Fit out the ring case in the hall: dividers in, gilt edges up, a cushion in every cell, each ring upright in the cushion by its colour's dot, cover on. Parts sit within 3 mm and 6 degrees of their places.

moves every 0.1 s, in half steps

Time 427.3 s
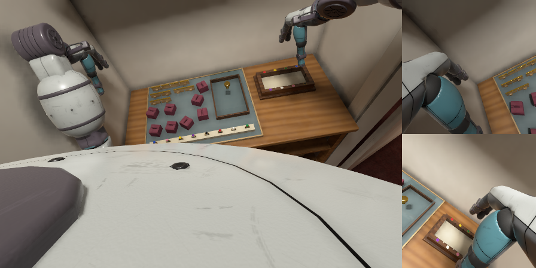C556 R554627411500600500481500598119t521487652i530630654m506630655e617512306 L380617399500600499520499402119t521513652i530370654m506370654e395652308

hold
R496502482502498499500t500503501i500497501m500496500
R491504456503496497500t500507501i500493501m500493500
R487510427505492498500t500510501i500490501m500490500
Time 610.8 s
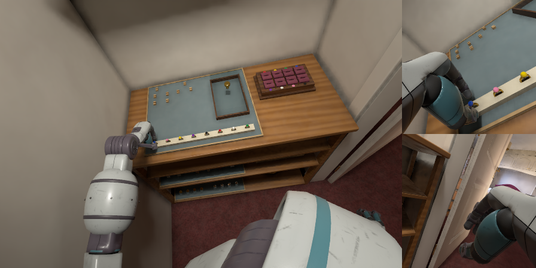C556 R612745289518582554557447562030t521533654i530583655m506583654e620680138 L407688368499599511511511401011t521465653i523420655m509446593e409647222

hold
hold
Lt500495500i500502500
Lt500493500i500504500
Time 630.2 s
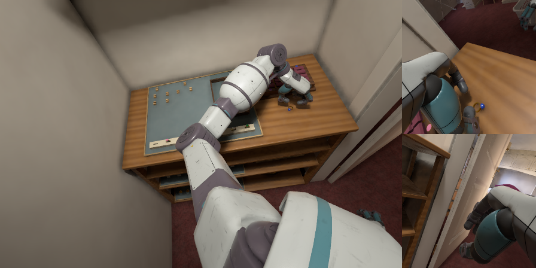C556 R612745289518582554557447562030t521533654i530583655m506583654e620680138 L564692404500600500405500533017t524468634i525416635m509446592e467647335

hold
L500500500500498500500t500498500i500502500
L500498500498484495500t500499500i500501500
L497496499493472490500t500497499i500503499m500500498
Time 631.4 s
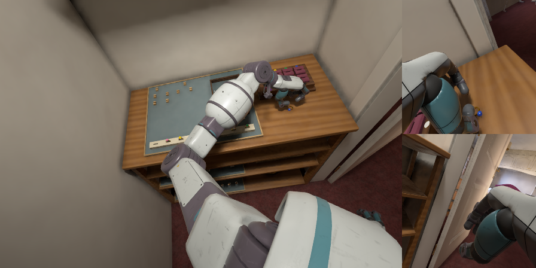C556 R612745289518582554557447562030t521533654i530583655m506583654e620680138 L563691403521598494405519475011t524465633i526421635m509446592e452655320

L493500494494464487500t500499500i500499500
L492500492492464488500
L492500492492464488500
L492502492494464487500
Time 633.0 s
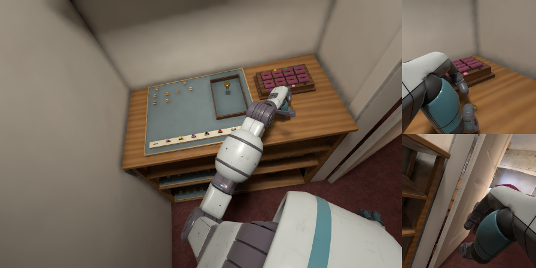C556 R612745289518582554557447562030t521533654i530583655m506583654e620680138 L559692400552584517487527405011t524464633i526420635m509446593e466686274

L500504496493464490500
L500506496493464490500e586532447
L500508496493462490500e559520461
L500506496493462490500e536510473
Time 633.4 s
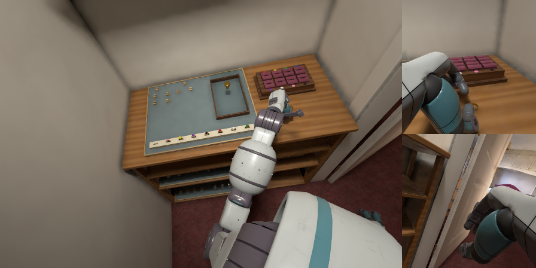C556 R612745289518582554557447562030t521533654i530583655m506583654e620680138 L559693399554580527515522404011t524464633i526420635m509446593e481693263

L502506495493464490500e528506483
L503508497493464490500e526506489
L503508497491464491500e525504493
L505506496493464490500e523502498
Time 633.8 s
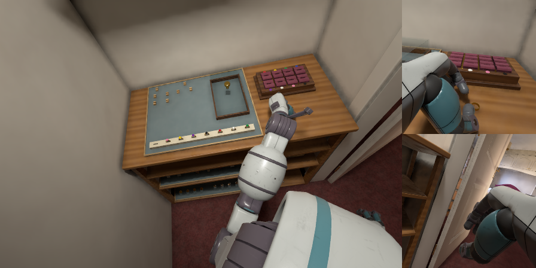C556 R612745289518582554557447562030t521533654i530583655m506583654e620680138 L558693399552577537542515410011t524464633i526420635m509446593e486694260

L505508496492464488500e519502504
L503510497491464489500e516502511
L504506498491464489500e513500520
L504508498491466491500e509498525
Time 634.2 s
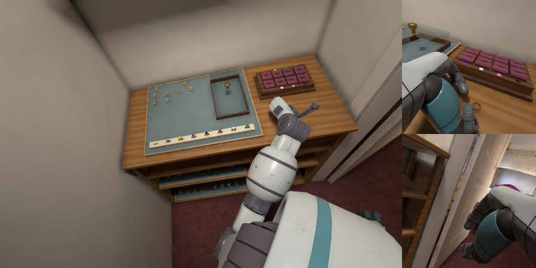C556 R612745289518582554557447562030t521533654i530583655m506583654e620680138 L558694398548574546565505424011t524464633i526420635m509446593e489694261

L504516498492472492500e500496524
L504518498496478495500e495496522
L502512499497488497500e496496515
hold
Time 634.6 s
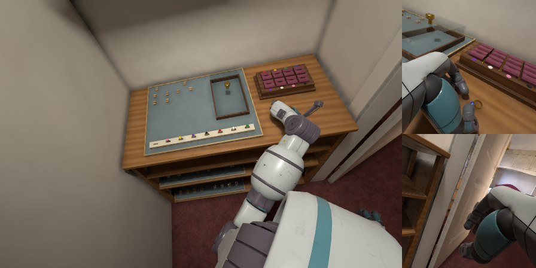C556 R612745289518582554557447562030t521533654i530583655m506583654e620680138 L559698398544574552576500436011t524464633i526420635m509446593e488693265

hold
hold
L509504505501500502500e495498513
L514508511501502502500e492496526
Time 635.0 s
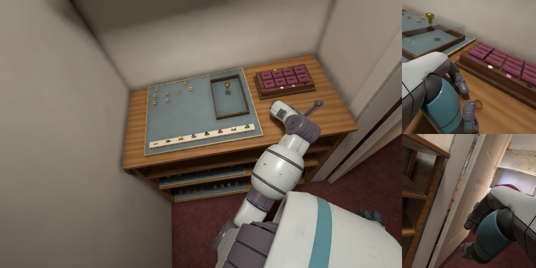C556 R612745289518582554557447562030t521533654i530583655m506583654e620680138 L559698398544574551576500436011t524464633i526420635m509446593e488693266

L511512510e493496518
L507512506
L503508501500500500500
hold
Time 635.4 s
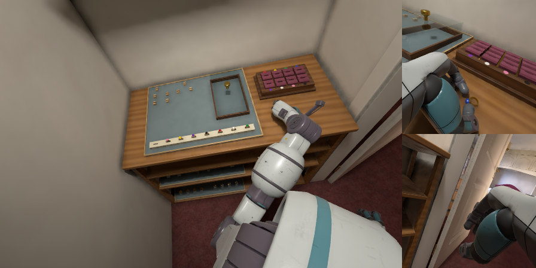C556 R612745289518582554557447562030t521533654i530583655m506583654e620680138 L561700400543574551576500435011t524464633i526420635m509446593e488692269

hold
hold
hold
L500502500
L500504500
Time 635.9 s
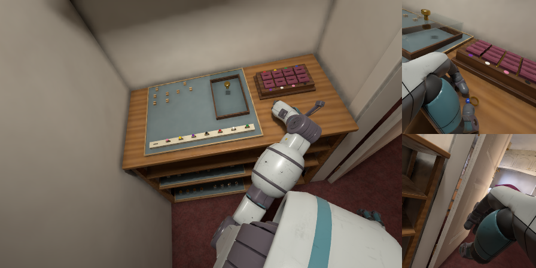C556 R612745289518582554557447562030t521533654i530583655m506583654e620680138 L561700400543574551576500435011t524464633i526420635m509446593e488692268

hold
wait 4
L503502501
hold
L501502502
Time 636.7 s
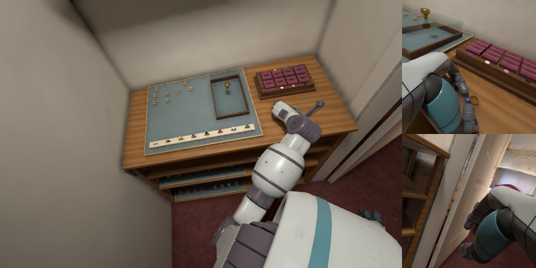C556 R612745289518582554557447562030t521533654i530583655m506583654e620680138 L561701400543574551576500435011t524464633i526420635m509446593e488693268

hold
L501502502
hold
L503502501
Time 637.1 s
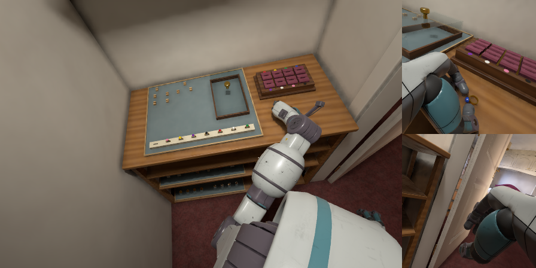C556 R612745289518582554557447562030t521533654i530583655m506583654e620680138 L561701400543574551576500435011t524464633i526420635m509446593e488692269

hold
hold
hold
L500500500500498500500t500497500i500503500
Lt500496500i501505500
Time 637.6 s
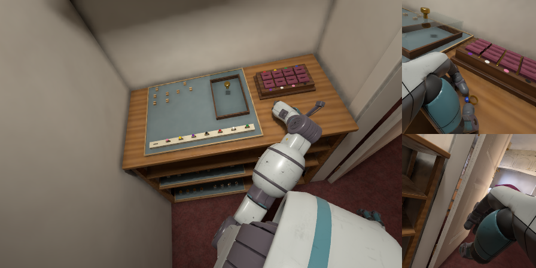C556 R612745289518582554557447562030t521533654i530583655m506583654e620680138 L561701400543574551577500436008t524462633i526421635m509446593e488693268

hold
Lt500497500i501505500
Li500505500
Lt500498500i500505500
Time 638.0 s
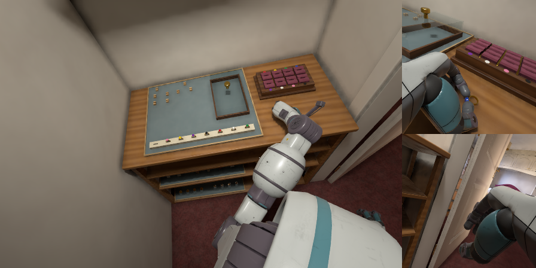C556 R612745289518582554557447562030t521533654i530583655m506583654e620680138 L561701400543574551577500436002t524459633i527428635m509446593e489693268

Lt500497500i500505500
Lt500496500i501505500
Lt500501500i500501500
L501502502t500499499i500501498m500500498
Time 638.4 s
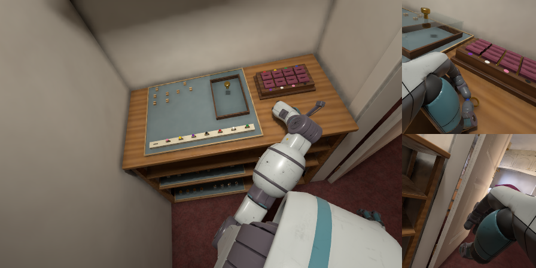C556 R612745289518582554557447562030t521533654i530583655m506583654e620680138 L561701400543574552577500436000t524458633i527431636m509446593e489693268

Lt500498498i500502498m500501496
hold
L500502500500502500500t500496499i500503499m500500496
Lm500500496
